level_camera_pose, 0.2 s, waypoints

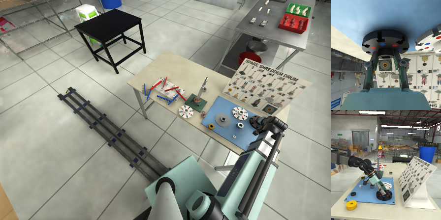R 696 743 321, 44 79 43, -71 0 71, 39. Base. Camera 782, 0 87 49, 100 0 0
R674686330544579543429500571039 B500500500

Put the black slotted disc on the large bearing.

R667668333544578544429500570029
